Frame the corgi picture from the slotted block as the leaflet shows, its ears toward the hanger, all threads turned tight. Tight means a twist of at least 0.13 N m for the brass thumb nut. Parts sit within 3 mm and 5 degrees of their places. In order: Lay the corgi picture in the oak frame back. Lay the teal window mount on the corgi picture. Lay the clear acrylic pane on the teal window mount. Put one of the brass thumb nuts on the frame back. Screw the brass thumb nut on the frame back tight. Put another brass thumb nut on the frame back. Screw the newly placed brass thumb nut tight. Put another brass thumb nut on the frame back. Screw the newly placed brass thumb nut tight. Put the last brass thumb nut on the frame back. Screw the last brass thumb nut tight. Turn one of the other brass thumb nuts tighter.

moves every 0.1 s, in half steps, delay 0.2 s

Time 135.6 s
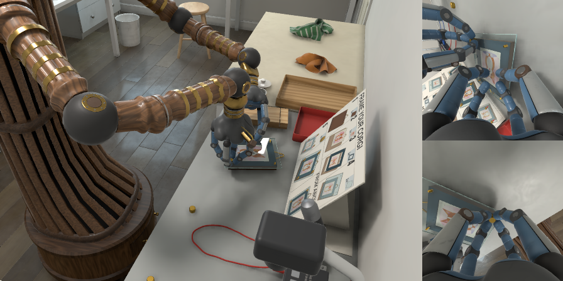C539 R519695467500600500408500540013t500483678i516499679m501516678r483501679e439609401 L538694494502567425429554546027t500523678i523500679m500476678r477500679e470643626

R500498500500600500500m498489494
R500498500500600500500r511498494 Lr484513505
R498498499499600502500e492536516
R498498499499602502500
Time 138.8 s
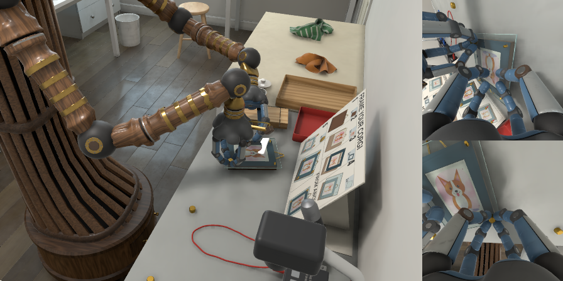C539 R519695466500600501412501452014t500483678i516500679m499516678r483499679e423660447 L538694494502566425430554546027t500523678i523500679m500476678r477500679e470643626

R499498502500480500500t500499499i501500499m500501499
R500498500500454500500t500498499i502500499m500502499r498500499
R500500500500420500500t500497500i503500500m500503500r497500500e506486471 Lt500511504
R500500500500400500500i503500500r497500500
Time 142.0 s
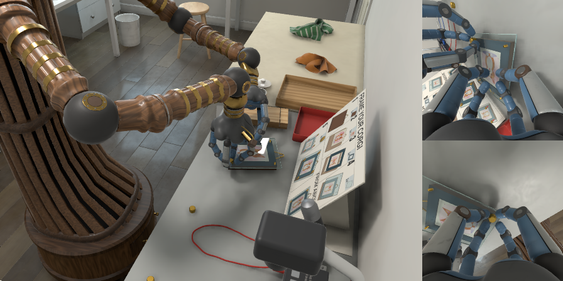C539 R519695467500600500402500521026t500477678i523500679m500523678r477500679e440608401 L538694494502567425429554546027t500523678i523500679m500476678r477500679e470643626

Rt500504500i495500500m500496500r505500500
R498498499500504500500t500504500i495500500m500496500r505500500
R500498500500512500500t500504500i495500500m500496500r505500500
R500500500500522500500t500499500i499500500m500495500r501500500
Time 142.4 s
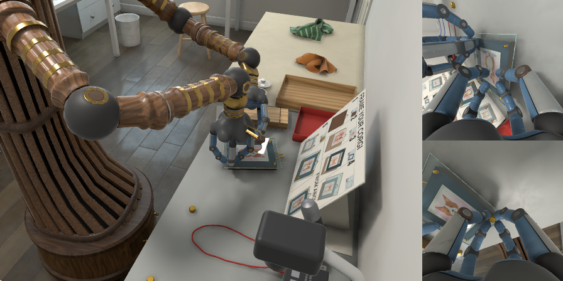C539 R519695467500600500400500504017t500482679i517500679m500518679r482500679e441605400 L538694494502567425429554546027t500523678i523500679m500476678r477500679e469643626

R500500500500550500500t500501499i497500498m500498499r503500498
R497500500500578500500t500505497i492500495m499494496r507499496
R499500502500594500500t500508496i488501494m499490494r512499494e491532508
R500500500500600500500t500509496i487501493m499489494r514499493
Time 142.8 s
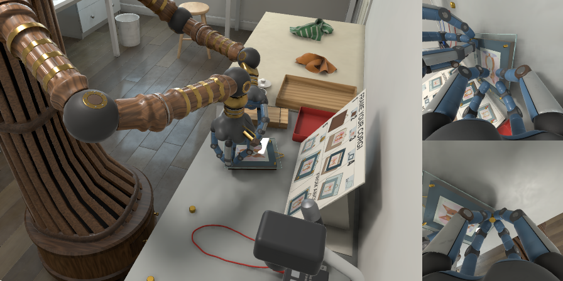C539 R519695466500600500408500539014t500482679i516499679m501516679r482501679e439609401 L538694494502567425429554546027t500523678i523500679m500476678r477500679e469643626

R500500500500600500500 Lr479511506
R500500500500600500500e490536515
R499500502500600500500r513498493 L494518498
R500500500500602500500
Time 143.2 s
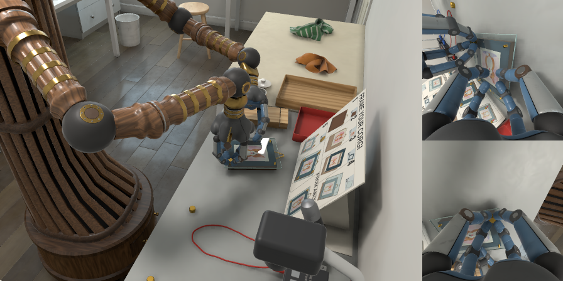C539 R519695466500600501460500592013t500484679i515500679m500516679r483501679e436617403 L538694494502567425429554546027t500523678i523500679m500476678r477500679e470643626

R500500500500602500500e491538521
R500500500499600502500
R500500500499600502500 Lr479510506
R500500500500600500500
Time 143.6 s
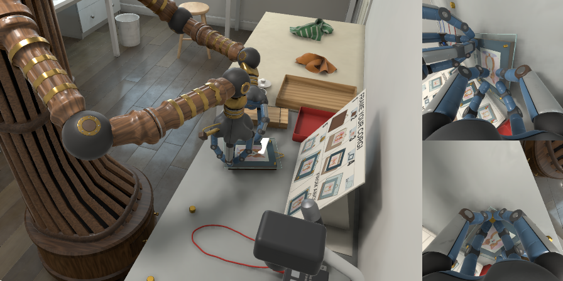C539 R519695467500600500535500594013t500484679i516500679m500516679r483501679e433626407 L538693494502567425430554546027t500523678i523500679m500476678r477500679e470643626

R500500500500602500500e490538525 Lt500509504
R498500499500604500500
R498500499500604500500
R500498500499604502500e491538536 Lr479510506
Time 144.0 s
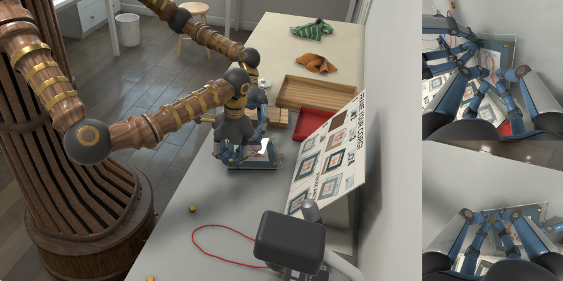C539 R519695467500600501591500542013t500484679i516500679m500516679r484501679e430635413 L538694494502567425430554546027t500523678i523500679m500476678r477500679e470643626

R499500502499606502500
R497500500498606499500e491536539
R497498500498606499500
R498500499500606500500 L496520499
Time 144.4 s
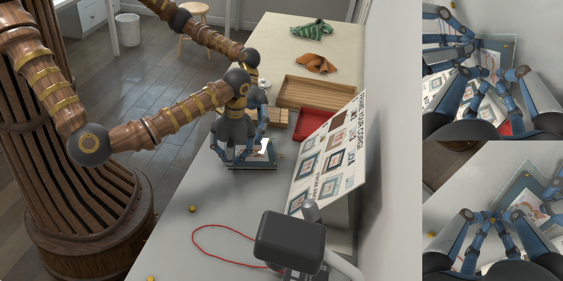C539 R519695467500600501596500473013t500484679i516500679m500516679r484500679e428642419 L538694494502567425430554546027t500523678i523500679m500476678r477500679e470643626

R498500499500606500500e496530540
R497498500499604502500 Lr478510506
R497498500499604502500
R497500500498606499500e497524542
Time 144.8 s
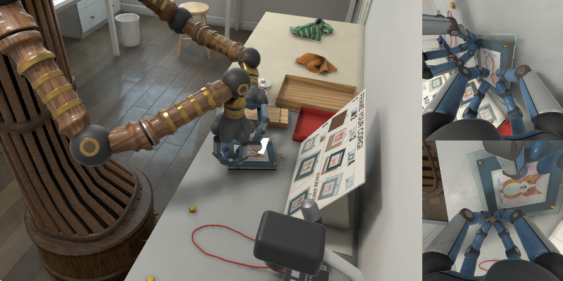C539 R519695467500600501548501412013t500484679i516500679m501516678r484500679e425650428 L538694494502567425430554546027t500523678i523500679m500476678r477500679e470643626

R499498502498606499500
R499498502500606500500
R499500502499606502500e500516538
R499498502499604502500
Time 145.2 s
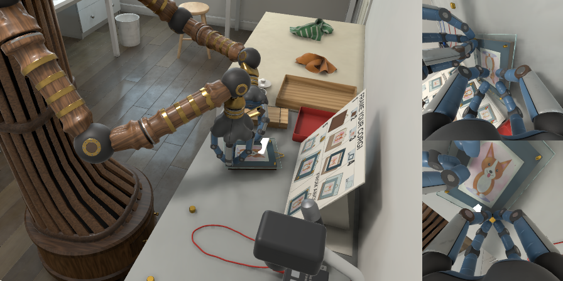C539 R519695467500600501470501405013t500484679i516500679m501516678r484500679e424656437 L538694494501567425430554546027t500523678i523500679m500476678r476500678e470643626

R499498502498594499500 Lr478510507
R499498502498556499500 Lt500510504
hold
hold
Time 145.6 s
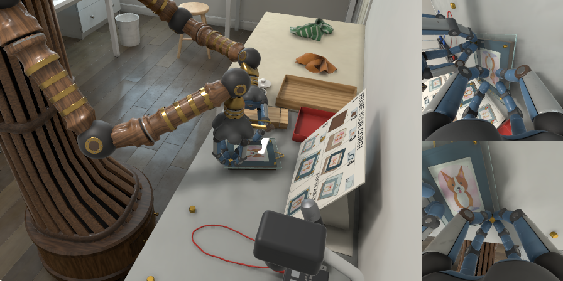C539 R519695467500600501413501451013t500483679i516500679m500516678r484500679e423660447 L538694494501567425430554546027t500523678i523500679m500476678r476500678e470643626

R500498500500498500500i488501494r512498494
Rt500504498i494501497m499495497r506499497
R499498502500494500500t500499500i501500500m500501500r500501500
R499498502500486500500r499500500
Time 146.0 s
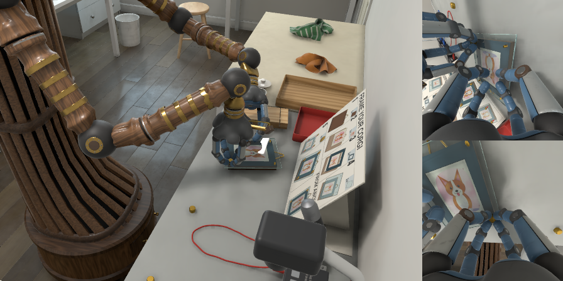C539 R519695466500600501413500452013t500483679i516500679m500516678r483500679e423660447 L538694494502567425429554546027t500523678i523500679m500476678r476500678e470643626

R500500500500472500500t500499500i501500500m500502500r498500500e505492484
R500500500498442499500t500498500i502500500m500502500
R500498500500412500500t500497500i503500500m500503500r497500500e505484465
R500498500500400500500t500496499i505500499m500504500r496500499 Lr478510508
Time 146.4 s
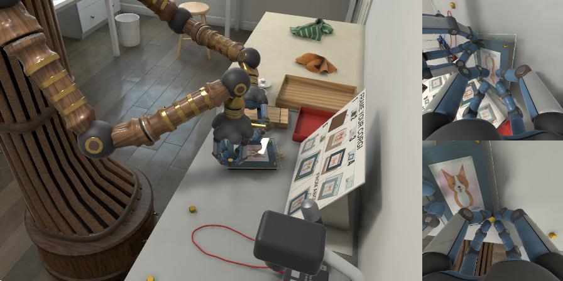C539 R519695467500600500427500432018t500481679i518500680m500518679r481500679e423659444 L538694494502567425430554546027t500523678i523500679m500476678r476500678e470643626

R500498500500398500500e507478459
R499500502502398501500t500499500i502500500
R500500497502400501500m500502500e510474456 Lr477510507
R501500498503400500500
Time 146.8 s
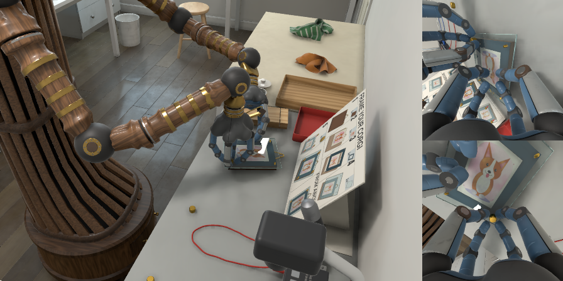C539 R519695467500600499485499401025t500477679i522500679m500521678r478500678e424656438 L538694494502567425429554546027t500523678i523500679m500476678r477500679e470643626

R500498500503398500500e508470458
R499498502500398500500
R498498499500400500500e511466458
R500500500502400501500
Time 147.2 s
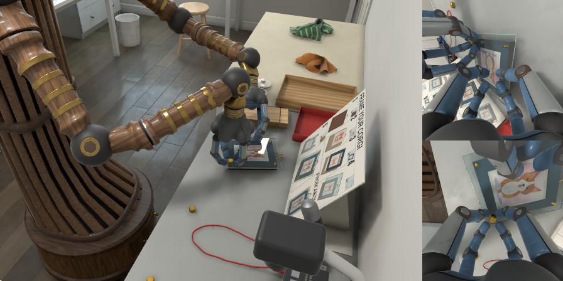C539 R519695467500600500559500419026t500477679i523500679m500523678r477500678e426651429 L538694494502567425429554546027t500523678i523500679m500476678r477500679e470643626

R500498497502398501500
R498498499500398500500e513460462
R500498500501400498500
R500498500502400501500e516456464
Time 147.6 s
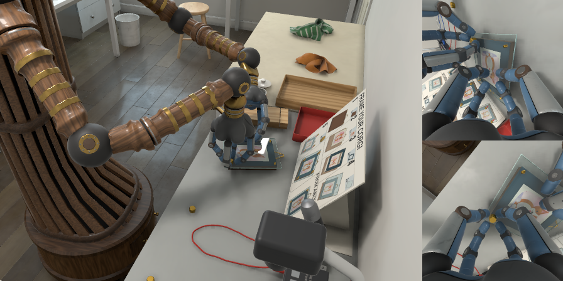C539 R519695467500600499600500492026t500477679i523500679m500523678r477500678e428641418 L538694494502567425429554546027t500523678i523500679m500476678r477500679e470643626

R500500500502398501500
R501500498500398500500 Lr476510507
R500498500500398500500e516456474
R497498500500400500500
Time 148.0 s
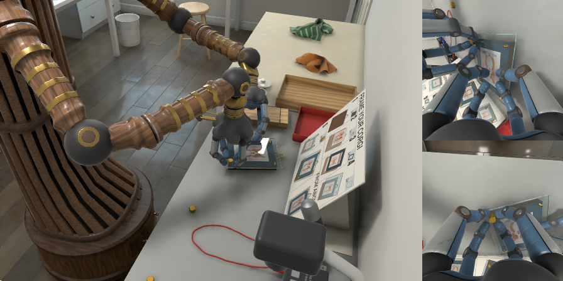C539 R519695467500600500577500564026t500477679i523500679m500523678r477500678e431632411 L538694494502567425429554546027t500523678i523500679m500476678r477500679e470643626

R498498499502400501500
R500500500502398501500e518456478
R500498500500398500500 Lr476510506
R499498502500398500500
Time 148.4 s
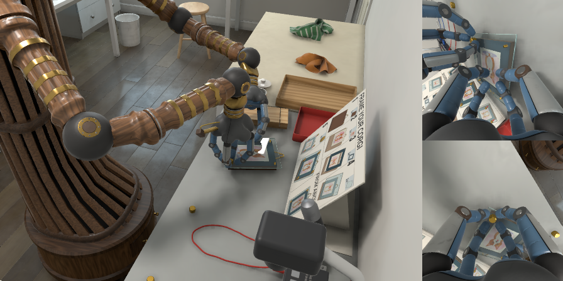C539 R519695466500600500510500599026t500477679i523500679m500523678r477500678e435623406 L538694494502567425429554546027t500523678i523500679m500476678r477500679e470643626

R499498502500406500500
R500500500501442498500e509476492 L496518499r476510507
Lt500510505
R500498500502498501500
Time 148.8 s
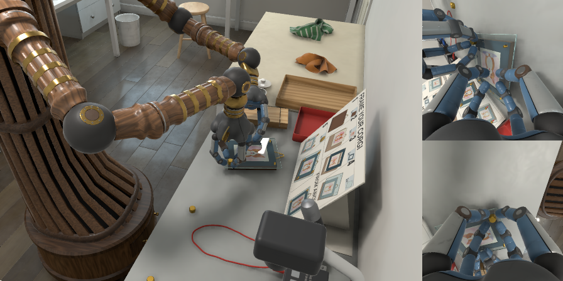C539 R519695467500600500449500586026t500477679i523500679m500523678r477500678e437616403 L538694494502567425430554546027t500523678i523500679m500476678r476500678e470643626

hold
hold
hold
hold
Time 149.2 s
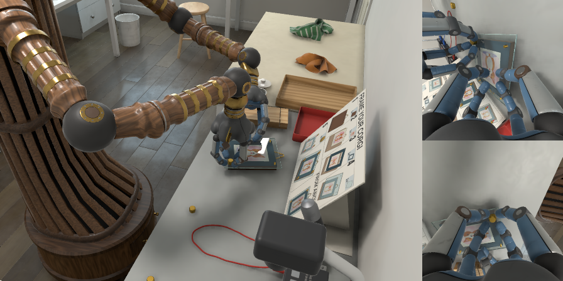C539 R519695467500600501448499586026t500477679i523500679m500523678r477500678e437615403 L538693494501567425429554546027t500523679i523500679m500476678r476500679e470643626

hold
R500502500
Lt500510504
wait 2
R499500502498502499500t500505500i494500500m500496501r504500501
hold
R500500500500502500500t500506500i494500500m500495500r505500500
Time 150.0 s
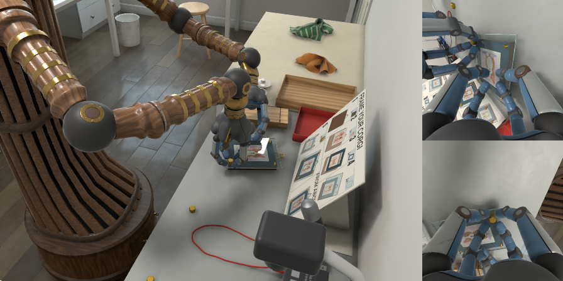C539 R519695466500600500448500586026t500478679i522500679m500523679r477500679e437615403 L538693494501567425429554546027t500523679i523500679m500476678r476500679e470643626

R500500500500504500500t500506499i494500499m500494499r506500499 Lr477510508
R500500500500514500500t500506499i499500499m500494499r506500499
R499500502500526500500t500502499i497500498m500498499r502500499 Lt500510503
R499500502500556500500t500506496i490500494m500491495r508500495
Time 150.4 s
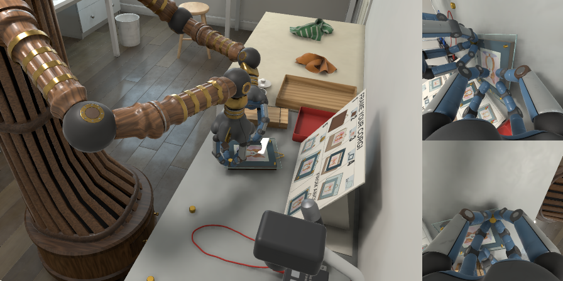C539 R519695466500600500451500587015t500484680i517500680m500518680r483500679e437616403 L538693494502567425429554546027t500523679i523500679m500476678r476500679e470643626

R499500502500586500500t500510493i483500491m499485491r514500491 Lt500509503
R499500502500598500500t500514492i478500488m499480488r519500489e490536518
R499500502500600500500i480500488
R502498501500600500500m500482489 Lr477509507
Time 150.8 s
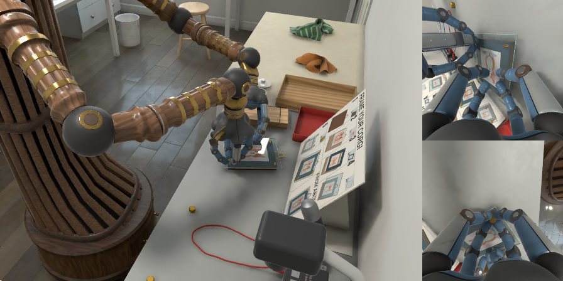C539 R519696466500600500489500599013t500484679i516500679m501517679r484500679e435621405 L538693494502567425429554546028t500524678i523500679m500476678r476500679e470643626

R502498501500600500500 Lt500508504
R502500501500600500500e491536526
R502498501500600500500
R500498500500600500500
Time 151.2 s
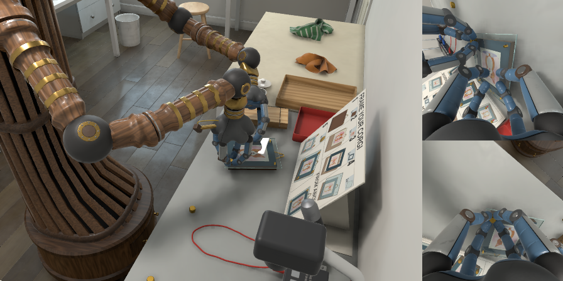C539 R519696466500600500560500580012t500485679i516500679m501516678r484500678e432630409 L538693494502567426429554546028t500524678i523500679m500476678r476500679e470643626

R500498500500600500500e492538532
R502498501500600500500 Lr477509506
R502498501498600499500
R500498500497600500500e493534538
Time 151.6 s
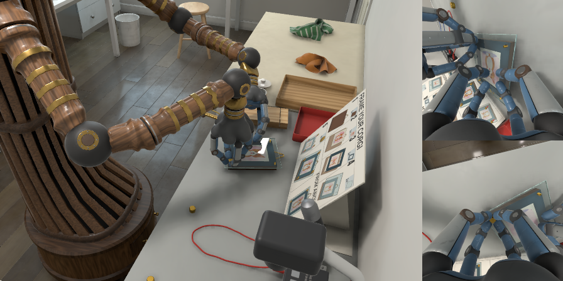C539 R519696467500600501600500507012t500485679i516500679m500516678r484500678e428641417 L538693494502567425429554546027t500523678i523500679m500476678r476500679e470643626

R500498500500600500500 Lt500508504
R500498500500602500500e493530538
R500498500498602499500
R500498500497600500500 Lr477510507
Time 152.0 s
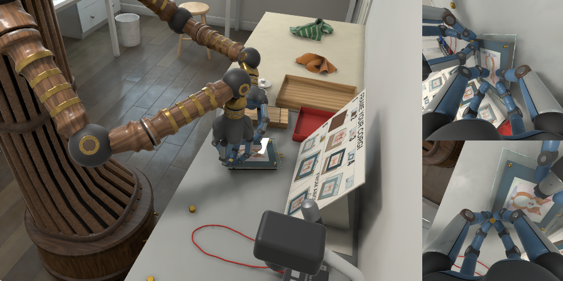C539 R519696467500600501577501436012t500485679i516500679m500516678r484500678e426648426 L538694494501567425429554547027t500523678i523500679m500476678r476500679e470643626

R500498500500596500500e498524537
R500498500500580500500t500514492i481501489m499482490r518499489
R500498500498562499500
R498498499498554499500
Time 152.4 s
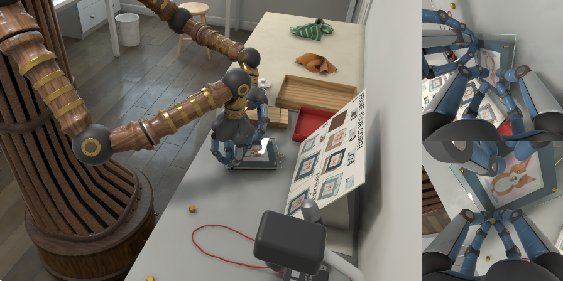C539 R519696467500600501513501401012t500485679i516499679m501516678r484500678e425654434 L538694494501567425430554546027t500523679i523500679m500476678r476500679e470643626

R499498502498552499500e502506517 Lt500509503
R500498500499552502500t500510494i486502493m499488493r512498493
R498498499500552500500m498487493
R498498499500552500500 Lr477510507
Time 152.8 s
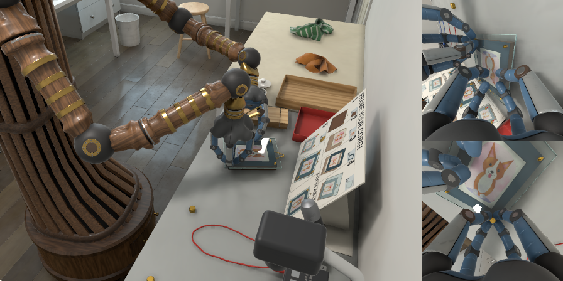C539 R519696467500600500477501403012t500485679i516499679m501516679r484500678e424656438 L538694494501567425430554546027t500523679i523500679m500476678r476500679e470643626

R498498499500552500500r513498493
R500500500500552500500e503504515
R499500502500552500500t500511494i484505491m496485492r515496492
R497498500499552502500m495485491r515495491 Lt500508504
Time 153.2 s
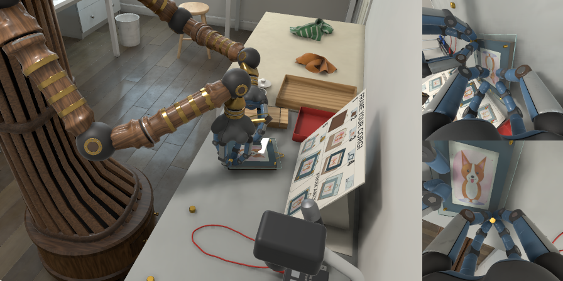C539 R520696467500600501437501422012t500485679i516498679m502517679r484501678e423659443 L538694494502567425429554546027t500523678i523500679m500476678r476500679e470643626

R497498500499548502500
R498500499498530499500t500512493i483506490m495484491r516494491 Lr478511507
Rt500513493i481506489m494483490r517494490
R498498499500502500500t501514492m494482489r518494489
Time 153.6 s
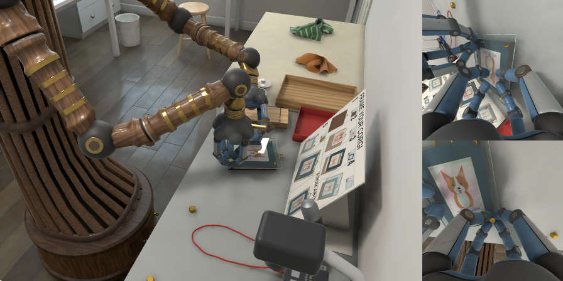C539 R519696467500600501415500447012t500485679i516498679m502516678r484501678e423660446 L538694494502567425429554546027t500523678i523500679m500476678r476500679e470643626

Ri481507488r518493489
Rt500511494i485504491m496486492r514496492
Rt500504499i495502498m499495498r505498498
Rt500499500i501500500m500501500r499500500
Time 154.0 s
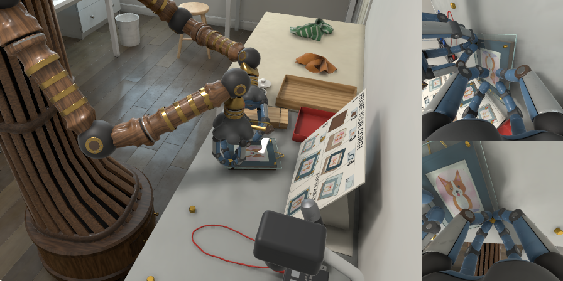C539 R519696467500600500413501452012t500485679i515498679m502516678r484501678e423660447 L538693494502567425430554546027t500523678i523500679m500476678r476500679e470643626

Rt500499500i501500500m500501500r499500500
Rt500498499i502500499m500502499r498500499
Rt500498499i502500499m500502499r498500499
Rt500495500i506501500m499505500r495500500
Rt500496500i505502500m499504500r496499500
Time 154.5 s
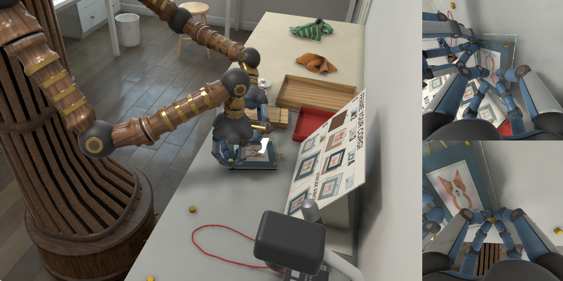C539 R519695467500600500413500452016t500482679i518497679m502518679r482501679e423660447 L538693494502567425430554546027t500523678i523500679m500476678r476500679e470643626

Rm498503501
Ri501501500
hold
Rr500500501
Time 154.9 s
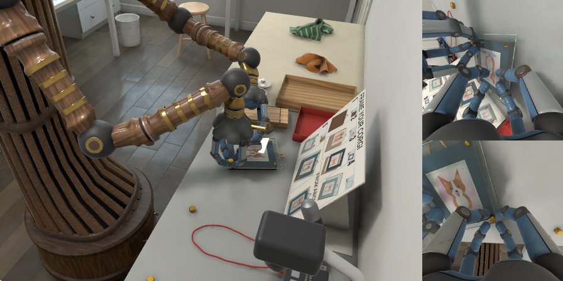C539 R519695467500600500412500452026t500478679i523499679m500523679r477500679e423660447 L538693494502567425430554546027t500523678i523500679m500476678r476500679e470643626

Lt500508503r478512506
Ri500501500
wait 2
R499500502500460500500e505490481
R499500502500418500500
R498500499500404500500
R498500499500404500500e507482462
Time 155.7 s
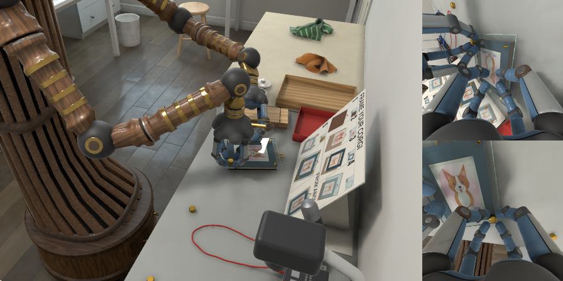C539 R519695467500600500431500428026t500478679i523500679m500523679r477500679e423659443 L538694494502567425430554546027t500523678i523500679m500476678r476500679e470643626

R498498499500404500500
R497500500500410500500
R499500502502444501500e505484475
R500500500502480501500 Lt500507504r478512507
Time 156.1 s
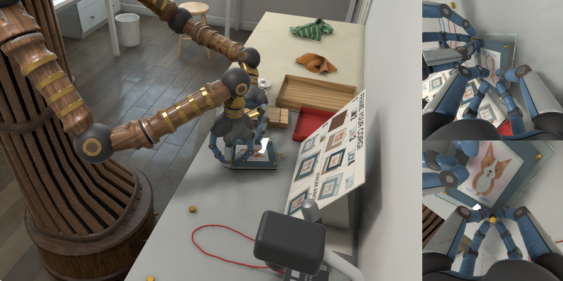C539 R519696467500600499495499400026t500478679i523500679m500523679r477500679e424655436 L538694494502567425430554546027t500523678i523500679m500476678r476500679e470643626

hold
hold
R498500499501502498500t500503500i497500500m500497500r503500500
R498500499501504498500t500505500i495500500m500495500r506500500
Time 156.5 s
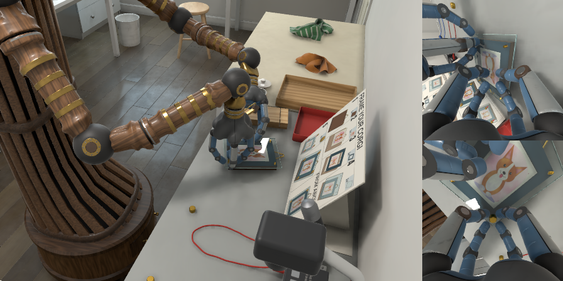C539 R519696467500600500504500400026t500478679i523500679m500523679r477500679e425654434 L538693494502567425430554546027t500523679i523500679m500476678r476500679e470643626

R498500499500504500500t500505500i495500500m500494500 Lt500508503
R500500500500506500500t500505500i495500500m500494500r501500499
R500500500500512500500t500505500i499500500m500494500 Lr479512506
R500502500500522500500t500501499i497500499m500497499r505499498
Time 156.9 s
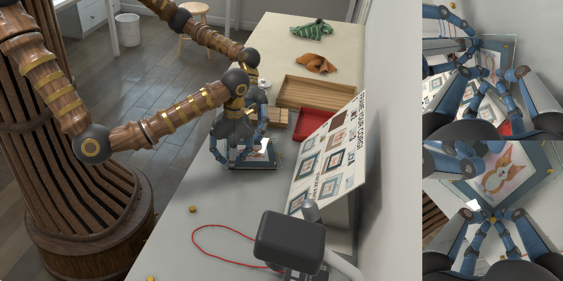C539 R519696467500600500502500400016t500482679i519500679m500518679r480500680e424655435 L538693494502567425430554546027t500523679i523500679m500476678r476500679e470643626

R500502500500536500500t500506496i490500494m500490494r512500495
R500502500500548500500t500512493i482500490m499483489r519500491
R500500500500552500500t500515491i478501487m499478486r520500488 Lr479512507
R499500502500552500500m498479487e500506516
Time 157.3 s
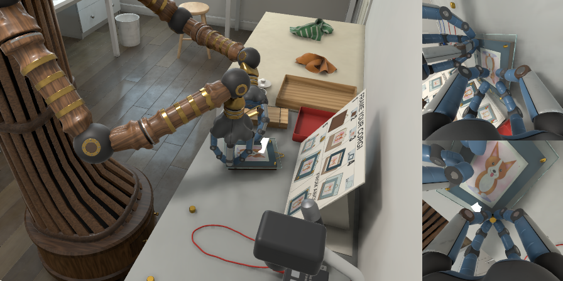C539 R519696467500600500481500402013t500483679i517499679m501516679r484500678e424656437 L538693494502567425430554546027t500523679i523500679m500476678r476500679e470643626

R500500500500552500500r518498489
R500498500498550499500t500511494i482504490m495482490r515496492
R498498499498550499500t500510495i485506492m494485491r513494493
R498500499500552500500i487507492m493486491r512493493
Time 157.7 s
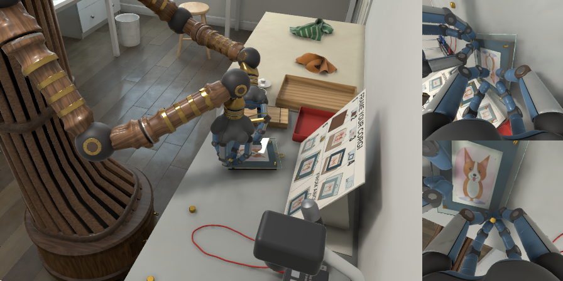C539 R519696467500600500441501419012t500484678i516496678m504516679r486504678e423658442 L538693494502567425430554546027t500523679i523500679m500476678r476500679e470643626

R500500500500552500500i487509493r512492493e504504514
R500500500499548502500m492486492r513491493 Lr479512506
R498498499499530502500t500511494i486509492m492485491r514490492
Rt500512493i484508491m492484491r515490491
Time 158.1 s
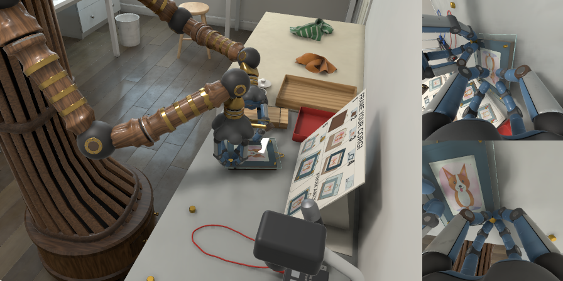C539 R519696467500600500417501444012t500484679i516497678m504516678r485503678e423660445 L538693494502567425430554546027t500523679i523500679m500476678r476500679e470643626

R498500499t501513492i482509489m492482489r517491489
Rt501514491i481509488m492480488r519492488 Lt500508503
R498500499500502500500t500511494i485504492m496485492r515496492
Rt500504498i495502497m498495497r505498497
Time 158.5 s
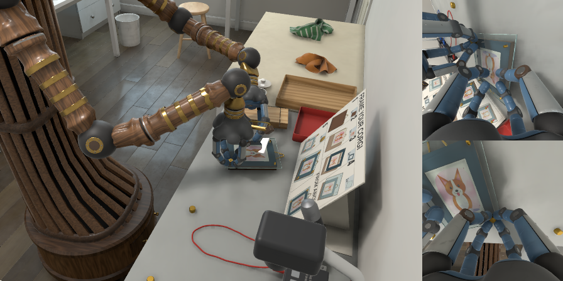C539 R519696467500600500413500451012t500484678i516499678m502516678r485501678e423660446 L538693494502567425430554546027t500523679i523500679m500476678r476500679e470643626

Rt500499500i501500500m500501500r499500500
Rt500499500i501500500m500501500r499500500
Rt500498500i502501500m499502500r498499500
Rt500498500i502501500m499502500r498499500 Lr479511506
Rt500496500i504501500m499504500r495499500
Rt500495500i504501500m499504500
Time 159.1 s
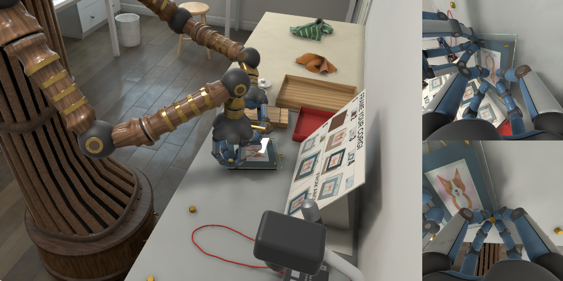C539 R519696467500600500413500451017t500481679i519498679m503518678r483502678e423660446 L538693494502567425430554546027t500523678i523500679m500476678r476500679e470643626

Ri502501500m498503500
Rt500497500r498499501
hold
Ri500501500m499501500
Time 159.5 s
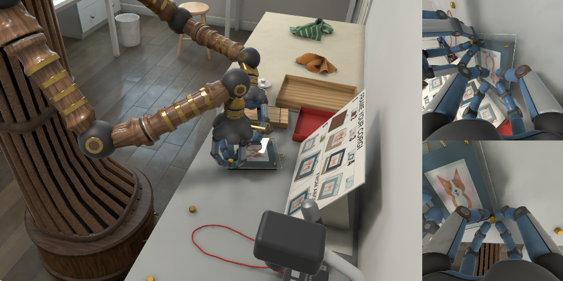C539 R519696467500600500413500452025t500477679i522499678m501521678r479501678e423660446 L538693494502567425429554546027t500523678i523500679m500476678r476500679e470643626

Rt500501500
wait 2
R500492500500482500500i501500500m500501500r498500500
R500484500500464500500t500497500i504500500m500504500r495500500
R498476499500446500500e511482468
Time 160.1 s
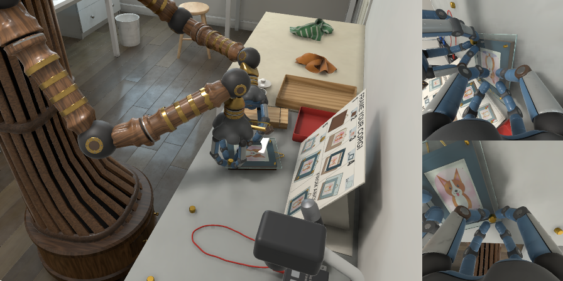C539 R519695467500600500415500447026t500477679i522500678m500523678r477500679e423660446 L538693494502567425429554546027t500523678i523500679m500476678r476500679e470643626

R497470500500432500500t500497500r497500500e512474453
R495466491501420498500e511468445
R489468478502414501500e504470441
R473478442502414501500i501500500e480480435
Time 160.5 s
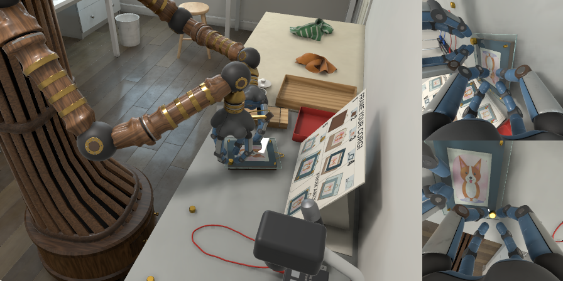C539 R519689466501600500451500413033t500473679i526500678m500526678r473500679e425655437 L538693494502567425429554546027t500523678i523500679m500476678r476500679e470643626

R456490408502418501500e456488428 Lr479511506
R447498387502422501500e438490424
R444500382502424501500e434488426
R444500382502426501500e433484427
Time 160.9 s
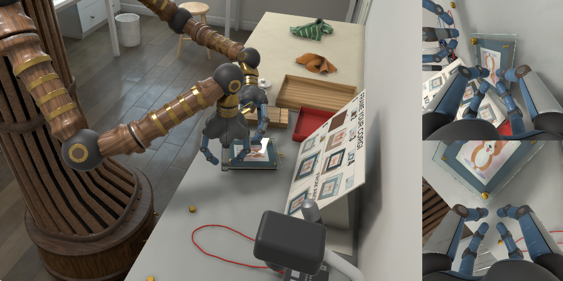C539 R512686452501600500504500400034t500473679i527500679m500526678r473500679e420653426 L538693494502567425429554546027t500523678i523500679m500476678r476500679e470643626

R444500382499426502500e434476429
R444500382499426502500e433470430
R444500385500426503500e433464433
R444500385500426503500e435460434 Lt500508504
